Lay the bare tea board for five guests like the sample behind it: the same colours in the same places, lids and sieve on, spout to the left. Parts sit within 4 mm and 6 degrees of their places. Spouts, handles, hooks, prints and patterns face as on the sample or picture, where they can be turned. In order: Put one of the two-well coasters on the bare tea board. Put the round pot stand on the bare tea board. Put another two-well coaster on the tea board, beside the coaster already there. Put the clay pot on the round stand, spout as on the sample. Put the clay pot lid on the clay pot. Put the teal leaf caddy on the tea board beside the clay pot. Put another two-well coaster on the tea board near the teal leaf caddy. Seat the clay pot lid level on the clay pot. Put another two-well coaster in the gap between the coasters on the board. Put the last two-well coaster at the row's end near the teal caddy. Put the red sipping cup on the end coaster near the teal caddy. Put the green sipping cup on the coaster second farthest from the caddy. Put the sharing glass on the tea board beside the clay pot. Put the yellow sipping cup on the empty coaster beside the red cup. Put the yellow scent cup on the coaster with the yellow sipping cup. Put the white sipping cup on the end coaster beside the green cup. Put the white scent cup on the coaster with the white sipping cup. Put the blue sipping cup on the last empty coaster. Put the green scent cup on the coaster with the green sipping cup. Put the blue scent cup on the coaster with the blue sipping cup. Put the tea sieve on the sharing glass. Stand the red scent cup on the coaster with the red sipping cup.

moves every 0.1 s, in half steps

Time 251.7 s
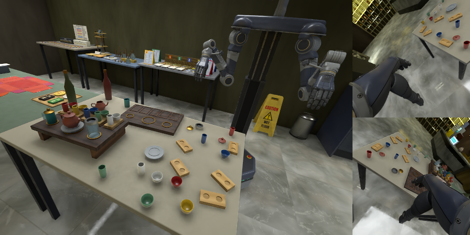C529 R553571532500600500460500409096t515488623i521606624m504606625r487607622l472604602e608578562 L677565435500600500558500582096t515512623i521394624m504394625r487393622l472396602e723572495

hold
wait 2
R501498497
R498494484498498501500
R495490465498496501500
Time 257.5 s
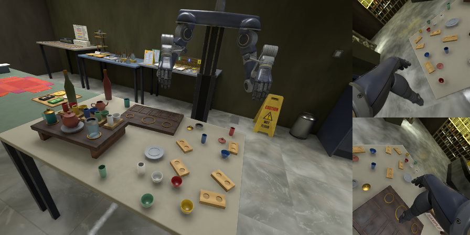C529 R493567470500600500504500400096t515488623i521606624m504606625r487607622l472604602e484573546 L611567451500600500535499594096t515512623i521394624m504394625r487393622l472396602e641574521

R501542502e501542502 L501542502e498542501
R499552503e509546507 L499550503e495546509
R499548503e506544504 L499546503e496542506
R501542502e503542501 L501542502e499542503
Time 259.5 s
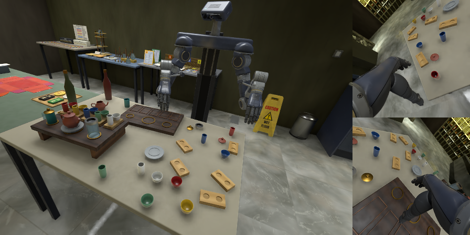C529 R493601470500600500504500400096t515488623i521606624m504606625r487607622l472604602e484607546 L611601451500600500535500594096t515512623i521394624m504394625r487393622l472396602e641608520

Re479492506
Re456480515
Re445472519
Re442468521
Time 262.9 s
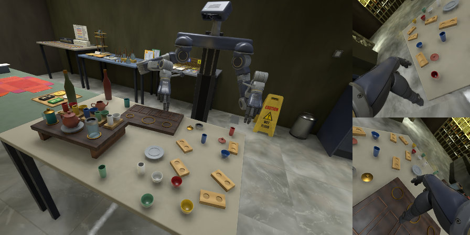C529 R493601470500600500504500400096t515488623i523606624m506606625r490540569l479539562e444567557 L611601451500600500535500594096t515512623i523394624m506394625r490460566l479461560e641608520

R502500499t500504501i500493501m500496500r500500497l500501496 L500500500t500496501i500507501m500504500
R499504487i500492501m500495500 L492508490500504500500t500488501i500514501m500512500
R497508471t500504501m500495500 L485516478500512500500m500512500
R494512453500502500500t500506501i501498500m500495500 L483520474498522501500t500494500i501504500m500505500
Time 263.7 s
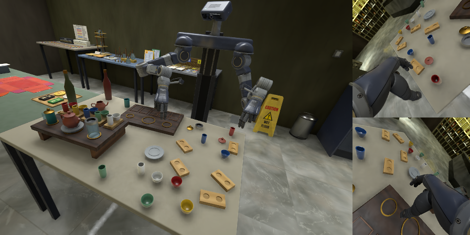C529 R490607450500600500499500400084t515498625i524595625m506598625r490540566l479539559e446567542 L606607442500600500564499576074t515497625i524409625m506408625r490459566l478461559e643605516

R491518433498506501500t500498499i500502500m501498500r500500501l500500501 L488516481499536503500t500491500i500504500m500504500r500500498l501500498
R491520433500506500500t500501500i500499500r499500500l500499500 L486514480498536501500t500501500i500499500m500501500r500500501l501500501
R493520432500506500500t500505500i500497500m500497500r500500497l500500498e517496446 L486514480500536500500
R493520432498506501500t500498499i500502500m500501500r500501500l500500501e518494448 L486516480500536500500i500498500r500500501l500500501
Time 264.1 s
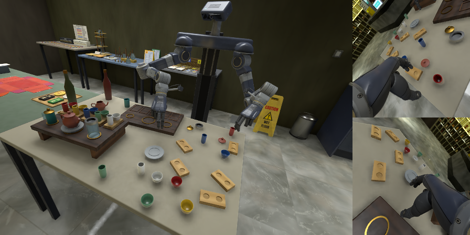C529 R489611436500600501495501400080t515500625i524594626m507596625r490540565l479539559e450568530 L603610438500600500581500558071t515495625i524409626m506409625r490460566l479461560e645602511

R491518433498506501500m500501500r500500501l500500501e523496448 L486516480498536501500
R491518435498506501500e527498449 L486516480498536501500
R493520434498506501500e531498447 L486516480500536500500
R493522432498506501500e534496446 L486516482500536500500
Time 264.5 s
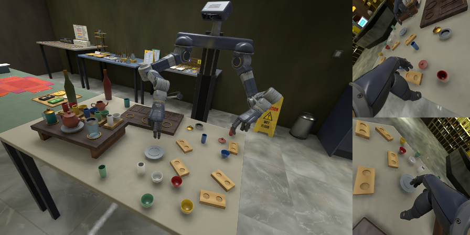C529 R486616419500600501490501400085t515496624i524597626m506597625r490540566l478539560e456567519 L599615432500600500595500530073t515497625i524409626m506409625r490460566l479461559e647597503

R491520433498506501500e537496447 L486514482500536500500
R491518439498506501500e539496450 L486514480500536500500
R493518445498506501500e540496454 L484516481500536500500
R494518453e540498459 L484516481498536501500
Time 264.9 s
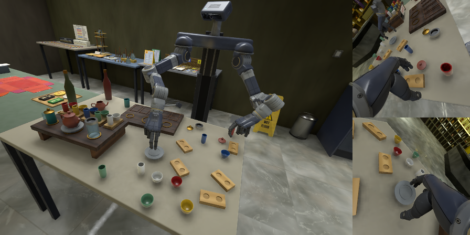C529 R485621405500600501486500401085t515496624i524597626m506597625r490540566l478539560e464565508 L595619427500600500600500502073t515497625i524409626m506409625r490460566l479461559e646591494

R495516461497504499500e535496465 L486516482498536501500
R496516474 L486516482500536500500
R499514486 L486518482500536500500
R500510496 L487516484498532501500
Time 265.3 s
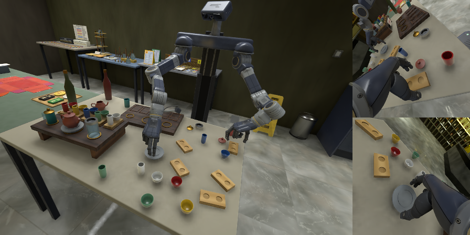C529 R484625399500600500485500401085t515496624i524597626m506597625r490540566l478539560e470565502 L592623423500600500597500475073t515497625i524409626m506409625r490460566l479461559e641584485

R498502501 L489514487498528501500
L492516490500520500500
L495516493500512500500
L497510499
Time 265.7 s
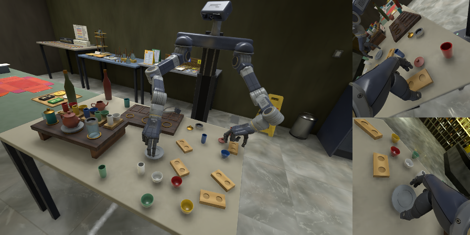C529 R484625399500600500485500401085t515496624i524597626m506597625r490540566l478539560e470565502 L591626421500600501593500462073t515497625i524409626m506409625r490460566l479461559e636579479

L501502502
hold
R501498504
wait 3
R503498503
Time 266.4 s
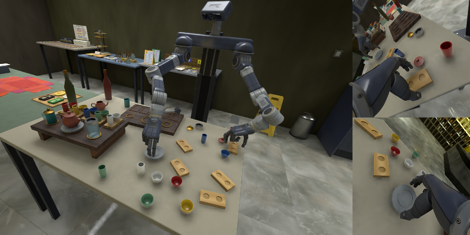C529 R484625399500600500485500401085t515496624i524597626m506597625r490540566l478539560e470565503 L591627420500600500593500462073t515497625i524409626m506409625r490460566l479461559e636579479

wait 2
R501498502
hold
Rt499498501i497505499m498507500
hold
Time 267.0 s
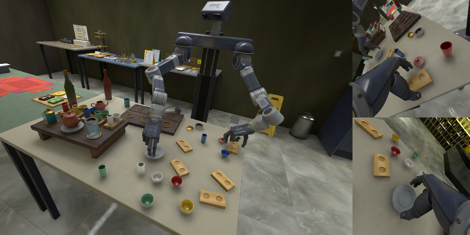C529 R484625399500600500485500401088t515495624i523598626m506599625r490540566l478539560e470565502 L591627420500600500593500462073t515497625i524409626m506409625r490460566l479461559e636579479

Rt499495499i498504499m498507499
Rt499491497i500504499m499506499
hold
Rm500503500
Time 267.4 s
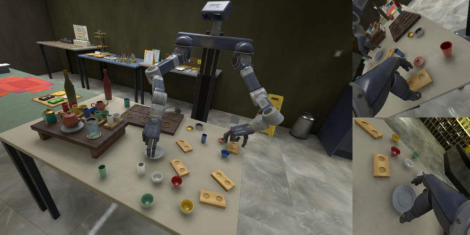C529 R484625399500600500485500401096t513487622i521604624m504607625r490540566l478539560e470565502 L591627420500600500593500462073t515497625i524409626m506409625r490460566l479461559e636579479

Ri500502499m500503500
hold
Ri500501500m500502500
Ri500499501
Ri500499500m500501500
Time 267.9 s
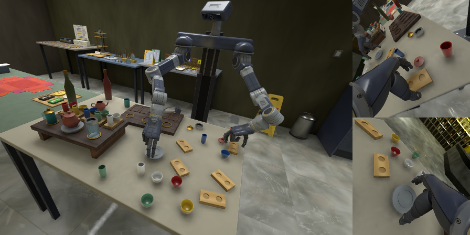C529 R484625399500600500485500401096t513485622i521606624m504611625r490540566l478539560e470565502 L591627420500600500593500462073t515497625i524409626m506409625r490460566l479461559e636579479

Ri500503499
Ri500503499
R501510502i500501500 L501508502t500492500i500508500m500508500
R500530500i500501500 L501524502501500502500t500489500i500511500m500512500
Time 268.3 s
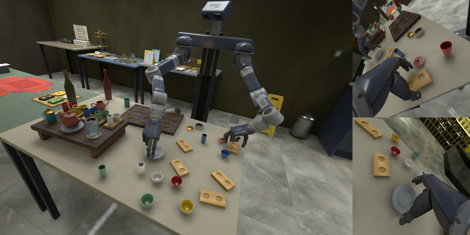C529 R484626399500600500485500401096t513485622i521608623m504611625r490540566l478539560e470566502 L591627420500600500593500462070t515495625i524411626m506411625r490460566l479461559e635579479

R500536500i500502499 L500528500501500504500t500489500i500511500m500512500
R501524502i500503499 L501522502t500490500i500511500m500511500
R499510503498500501500t499500500 L501510502t500492500i500505500m500505500
R501502504 Lt500502500i500501500m500501500
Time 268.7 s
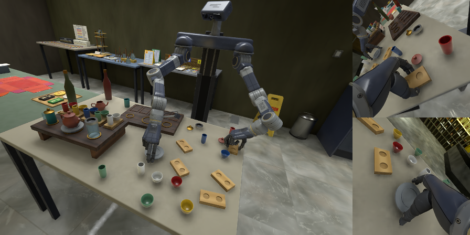C529 R484632399500600499485499401096t513485622i521610623m504611625r490540566l478539560e472568502 L590632420498600501593502462047t515485625i524423626m506423626r490460566l479461559e634579479

Lt500496499i499502499m500502499r500500499
R501498502 Lt500490498i499505499m500505498r500500497l500500497
Rt501500500 Lt501486498i499506499m500506498l501500497
Lr500500497
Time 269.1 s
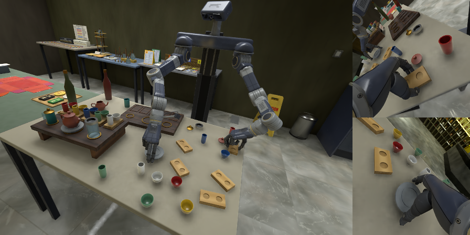C529 R484632399500600499485499401096t512485622i522611622m504611625r490540566l478539560e472569502 L591632420498600501593502462046t515484624i523424625m506424625r490460564l479461558e634579479

Lt501486498i500508499m500508499r500500497l501499498
Ll501500498
Rt502508503i502491504m502491501 Lr500500497l500500498
Rt502515503i502483504m502483501 Ll500500498
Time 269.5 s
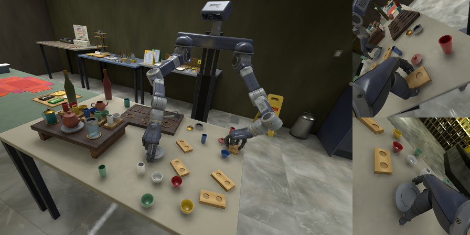C529 R484632399500600499485499401096t514487622i522609623m505609625r490540566l478539560e472569502 L591632420498600501593502462045t515484624i524424625m506424625r490460561l479461555e634579479

Ri502486502 Lr500499497l500500498
Rt500502500i501498500m501501500
Rt500507502i500500501m500501500r500500499 Lr500499498l500499498
Rt500513503i499497502m500498500r500500497l501500497 L501500504
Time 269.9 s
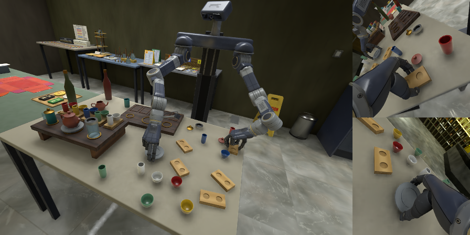C529 R484632399500600499485499401093t515493624i524601625m506601625r490540566l478539560e472569502 L591632420498600501593502462045t515484624i524424625m506424625r490459558l479460552e634580479

Rt501515503i499492502m500493500
Ri499491502r500500497 Lr499499499l500499499
Ri499490502m500492501r500500497l501500497
hold
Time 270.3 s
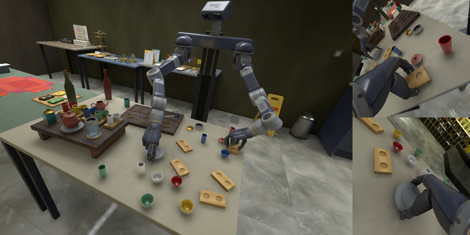C529 R484632399500600499485499401091t515495625i524601626m506601625r490540562l479539557e472569502 L591632420498600501593502462045t515484624i524424625m506424625r490458557l478459551e634580479

Rt500514502r500500497
R501496504i499492501m500494500r500501497l500500498 L501496502
R500484506 L498472505499500498500
R498468512 L489444511
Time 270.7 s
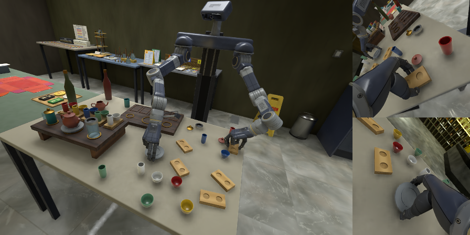C529 R484631399500600499485499401091t515494625i523600625m506600626r490540559l479539553e471568503 L590630420499600501593501462045t515484624i524424625m506424625r490458556l478459551e635580480

R492460533503496501500r500501498l500501499 L470428529499498498500e514500503
R488464556502494499500e451496541 L448428548499498498500
R483472571500492500500e447502555 L432446561499498498500
R482480574500492500500t501514502r499501499l500501499e453508561 L421464568
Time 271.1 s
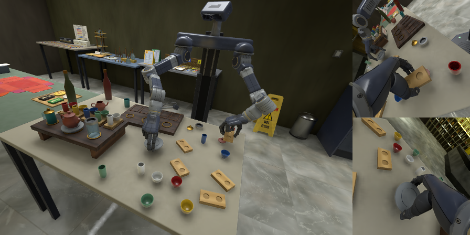C529 R481624410499600499489499401091t515495625i523600625m506600626r490541557l479540552e461568512 L580616429500600500593500464045t515484624i524424625m506424625r490458556l478459551e637582482

R482486574502492499500e460510561 L418478569500498500500
R482488576502492499500e463510564 L418488569
R484488575500492500500e468510566 L418494571501498502500
R484488575500492500500e473508567 L419498573501496502500
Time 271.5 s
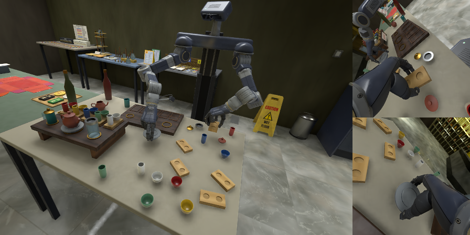C529 R477621424500600500494500400091t515495625i523600625m506600626r490542556l478541551e453570527 L564613442501600500594499465045t515484624i524424625m506424625r490458556l478459551e632588485

R482488576502492499500e477508567 L419502573
R482490576502492499500e480506568 L418504571500498500500
R484492575502492499500e484504569 L418506571500498500500
R484492575502492499500e487502570 L418508571501498502500
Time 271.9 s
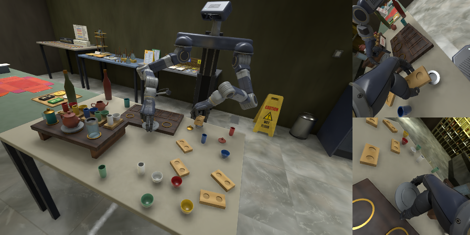C529 R473620440500600500500500400091t515495625i523600625m506600626r490542556l478541551e448572544 L545614458501600500594499467045t515484624i524424625m506424625r490458556l478459551e624592487

R484494575500492500500e492502572 L420508570501498502500
R482494574500492500500e496502572 L420510570501496502500
R485496570502492499500e499500569 L420512570
R487500565502492499500t499514502r500501499l500501499e503500563 L422512569498498501500
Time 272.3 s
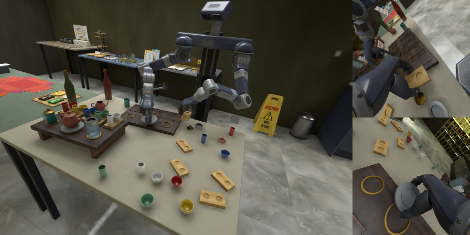C529 R469619459500600500507500400091t515495625i523600625m506600626r490542556l478541551e447573560 L524616475500600501595500469045t515484624i524424625m506424625r490458556l478459551e615593489

R488504556500494500500e505500556 L428516563
R490508547500496500500 L440518554501498502500
R495512532 L457522538501498502500
R500514517 L475522525
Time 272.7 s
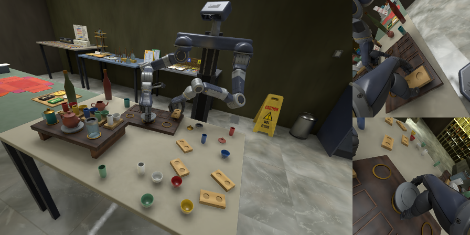C529 R466621468500600500510500401091t515495625i523600625m506600626r490543555l478542551e449574571 L511620486500600500595500470045t515484624i524424625m506424625r490458556l478459551e606593490

R502508506 L492514512
hold
L503500501
hold
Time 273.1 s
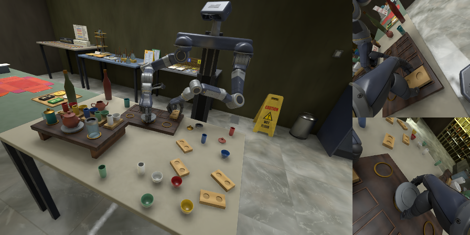C529 R466623469500600500510500401091t515495625i523600625m506600626r490543555l478542551e449574572 L509623488500600500595500470045t515484624i524424625m506424625r490458556l478459551e605594491

hold
R501496504500498500500
L505498502
hold
R503498501 L504498500
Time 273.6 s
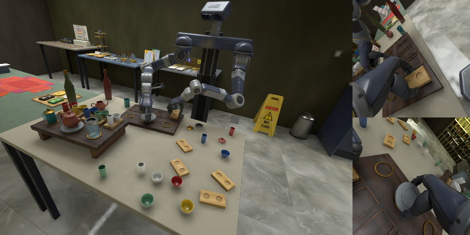C529 R466623470500600500511500401091t515495625i523600625m506600626r490543555l478542551e449574572 L509623488500600500595500470045t515484624i524424625m506424625r490458556l478459551e605594491

hold
hold
hold
R503500501500500504500 L503500501495498510500
R503504503497500510500t501514502 L502502499492498518500
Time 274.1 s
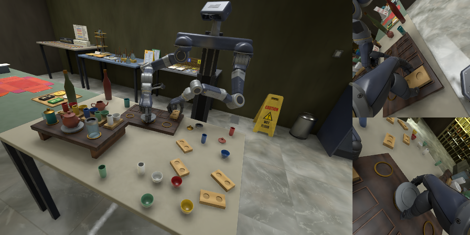C529 R466623469499600500511500401091t515495625i523600625m506600626r490543555l478542551e449574572 L509623488497600499596502471045t515484624i524424625m506424625r490458556l478459551e607595492

R505506502 L503506501493500516500
R503506503 L503508501
R501508502 L506506504
R500508500 L508504503
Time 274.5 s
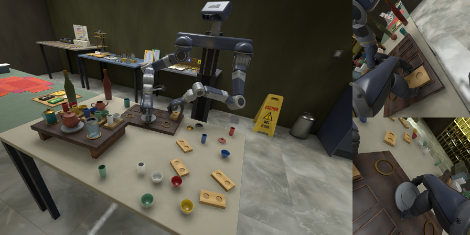C529 R466625470496600499511499401091t515495625i523600625m506600626r490543555l478542551e450575573 L509625488490599496595508471045t515484624i524424625m506424625r490458556l478459551e610598495

L503504503502500495500
L501504502503500490500
R503498503 L498502501501500491500
L498502501500500496500
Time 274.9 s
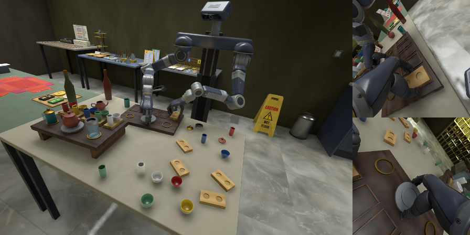C529 R466626469496600499511499401091t515495625i523600625m506600626r490543555l478542551e450576573 L509626488496600497596503471045t515484624i524424625m506424625r490458556l478459551e608597493

L500500500
L500498500500500500500
hold
hold
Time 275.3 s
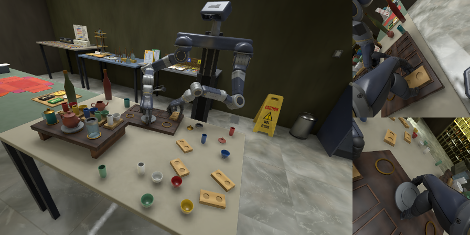C529 R466626470496600499511499401091t515495625i523600625m506600626r490543555l478542551e450576573 L508626488496600497596503471045t515484624i524424625m506424625r490458556l478459551e607596493

Rt498496499i500504499m500505500
Rt498498499i500505498m500507499
Rt498500500i500506498m500507499
Rt499499500i500503499
Rt500498500i500499501
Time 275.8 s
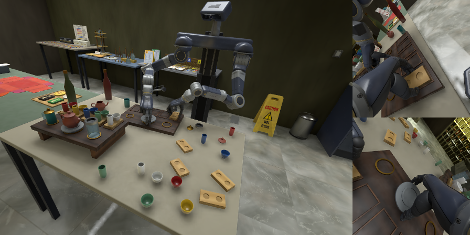C529 R466626470496600499511499401096t513492624i523606623m506608625r490543555l478542551e450576573 L508626488496600497596503471045t515484624i524424625m506424625r490458556l478459551e607596493

Rt500496499m500500501 Lt502485498m499508498r500499499
Ri499498501m499500501
Ri498500500
Rm499500500
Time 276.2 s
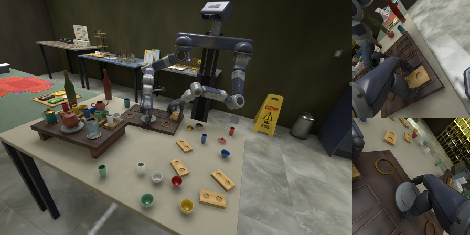C529 R466626470496600499511499401096t513489623i522605624m505608626r490543555l478542551e450576573 L508626488496600497596503471045t516485624i524424625m506425625r490457556l478459551e607596493

Rt500499500m499500500
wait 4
R503498501
hold
hold
R503464501
R503436501
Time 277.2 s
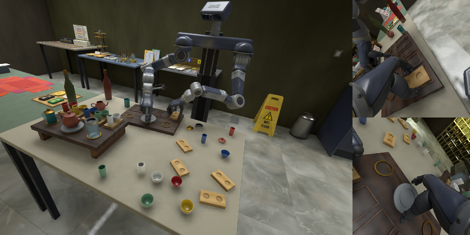C529 R466621469496600499511499401096t513488623i521605624m504608626r490543555l478542550e450575573 L508626488496600497596503471045t516485624i524424625m506425625r490457556l478459551e607596493

R503454503
R503484503
Lt500485498m500508498
hold
R498498501t502506501i502492501m502494499r500497511l501497509 Lt500489499i499505500m500506499
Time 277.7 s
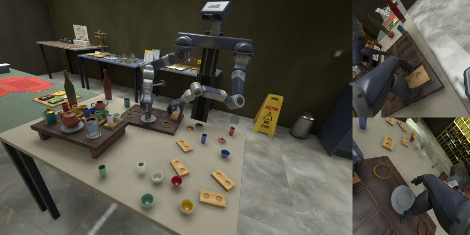C529 R466617470496600499511499401096t513488623i521605624m504608626r490543555l478542550e448572572 L508626488496600497596503471045t516485624i524424625m506425625r490457556l478459551e607596493

R487492501t502513501i502491501m502486499e493486498 Lt500496500i500502500m500502500
R477484501501500497500t501513501i502493501m501488500r500499508 Lt500501500i500499500m500499500
R461474500502502495500i501494500 Lt500502500i500498500m500498500
R451468500502504495500t500502501m500495500 L503494501t501503500i500497500m500497500
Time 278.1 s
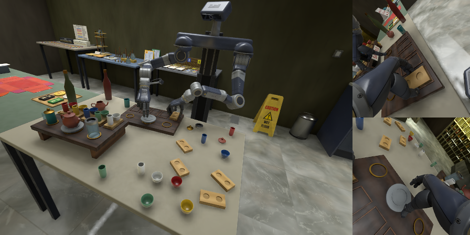C529 R461614469498600500510500401078t515502626i524594625m506595625r490540566l478539559e447569572 L508626488496600497596503471049t516487624i524423625m506423626r490457556l478459551e607597493

R447466502500504496500t500513499i500485500m500484500 L504474494501496497500t500504500i500496500m500496500
R445466502499504498500t500503498i500495500m500494500 L506456483504490494500t500510500i500488500m500488500r500502504l500501504
R442466501500504500500t500497499i500503500m500503500 L513462450505480496500t499509500i500488500m500488500r500501504l500501503
R444466500501504502500e490474495 L518478415503472497500r500502507l501502505
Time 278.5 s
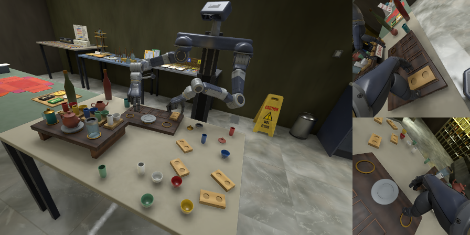C529 R448607469500600500507500400065t515507625i524587626m506587625r490540566l479539559e445565572 L510619482499600499598501479069t516495625i524412626m506412626r490459559l478459553e606593490

R451468500e490472495 L521492399501468497500l500500503
R455470500500504500500 L522500399500466500500r500500504l500500503
R462474502 L523506401500466500500r500500502
R470480501 L521508399500466500500r500500502l501500502
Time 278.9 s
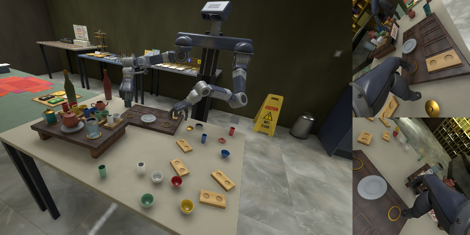C529 R438601469500600500505500400074t515502625i524591625m506591625r490540566l479539559e443560571 L514619462500600501600500501074t515498624i524409626m506409626r490459564l478460557e608591487

R486488501 L521510399498468501500e502480482
R496494501 L521510399498468501500r500500501e501478480
L521512401498466501500l500501501
L522512403498468501500
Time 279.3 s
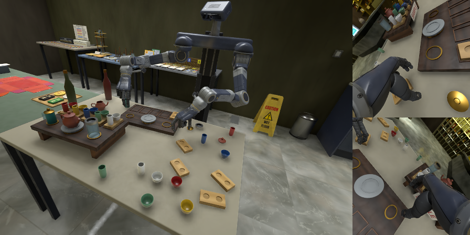C529 R435599469500600500505500400074t515502625i524591625m506591625r490540566l479539559e443560571 L518621439500600501597500526074t515498624i524409625m506409626r490460566l479460559e608586483

L519512413498472501500
L516514427498474501500
L512516448498482501500
L508516467499490498500
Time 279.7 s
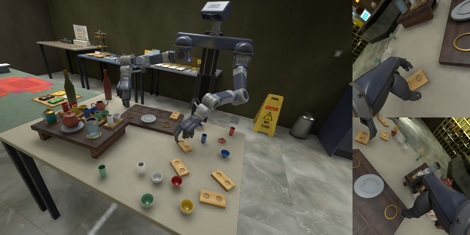C529 R435599469500600500505500400074t515502625i524591625m506591625r490540566l479539559e443560571 L522625420500600501588500547074t515498624i524409625m506409626r490460566l478461559e605582480

L505510485
L503502497498498501500
hold
hold
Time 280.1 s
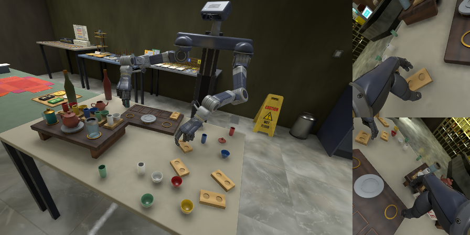C529 R435599469500600500505500400074t515502625i524591625m506591625r490540566l479539559e443560571 L522627418500600500587500549074t515498624i524409625m506409626r490460566l478461559e604581480

L503514501499500503500t500496500i500504500m500504500
L501528502t500488500i500512500m500512500
L501528502499500503500m500512500
L501516502t500489500i500511500m500512500
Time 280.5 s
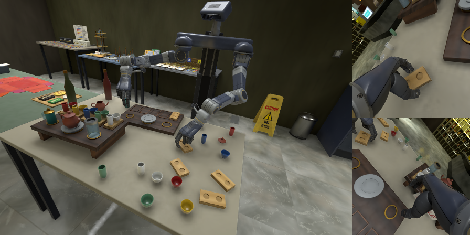C529 R435599469500600500505500400074t515502625i524591625m506591625r490540566l479539559e443560571 L522631418499600500587501549059t515490625i524417626m506417626r490460566l478461559e603583481

L503506501t500491500i500505500m500506500
Lt500502500i500505500m500502500
L503498503t500498500i500502500m500503499
Lt501491499i499504499m500505498r500500497l501499498
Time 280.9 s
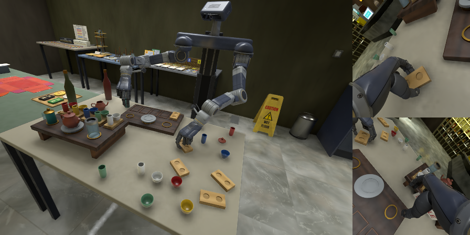C529 R435599469500600500505500400074t515502625i524591625m506591625r490540566l479539559e443560571 L522632417498600499587502549048t515487625i524424626m506423626r490460566l478461559e603583481

Lt501484498i499505499m500506498
Lr500500497l501499497
R500498504t500504500i500496500m500496500 L501494502t501484497i500508499m500508498r500500497
R485502512498502501500i500498500m500498500 L498472507500504500500m500509498l500500498
